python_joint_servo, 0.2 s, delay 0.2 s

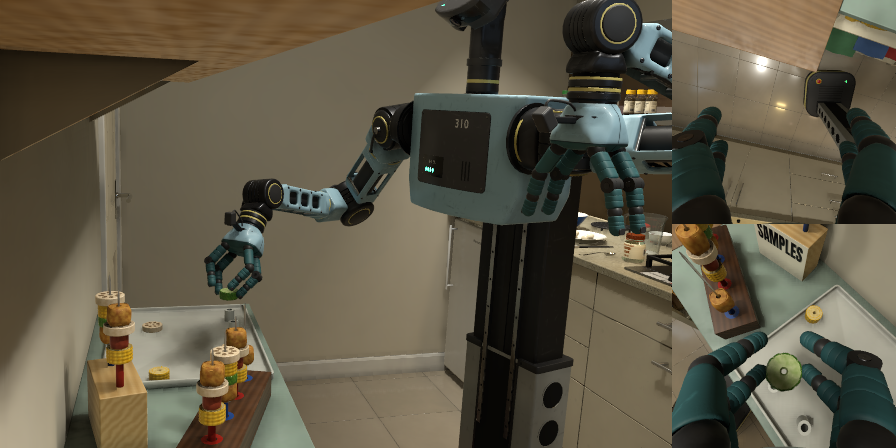R joints -10 44 -2 122 53 -64 75, 465 -243 177, 51 38 -77, 59 -80 0, 29, tips 19 -22 131, 19 23 131, -19 24 131, -19 -25 131. L joints 86 110 -57 125 -71 113 -70, 272 434 428, 0 0 -100, 0 -100 0, 112, tips 19 66 131, 19 -66 131, -19 -66 131, -19 66 131. Torso joints 873. Base. Camera 937 972 548, -50 -85 -18, -86 50 4
right.servo_j([-0.167, 0.768, -0.028, 2.122, 0.933, -1.115, 1.312])
right.gripper.move(0.029)
right.move_thumb(0.019, -0.022, 0.131)
right.move_index(0.019, 0.023, 0.131)
right.move_middle(-0.019, 0.024, 0.131)
right.move_ring(-0.019, -0.025, 0.131)
left.servo_j([1.498, 1.916, -0.989, 2.186, -1.235, 1.967, -1.226])
left.gripper.move(0.112)
left.move_thumb(0.019, 0.066, 0.131)
left.move_index(0.019, -0.066, 0.131)
left.move_middle(-0.019, -0.066, 0.131)
left.move_ring(-0.019, 0.066, 0.131)
torso.move(0.873)
base.move(0.000, 0.000, 0.000)

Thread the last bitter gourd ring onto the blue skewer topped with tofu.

right.servo_j([0.146, 0.651, -0.312, 2.168, 0.860, -1.301, 1.395])
right.move_thumb(0.019, -0.023, 0.131)
right.move_middle(-0.019, 0.016, 0.129)
right.move_ring(-0.019, -0.016, 0.129)
left.servo_j([1.498, 1.916, -0.990, 2.185, -1.235, 1.966, -1.227])
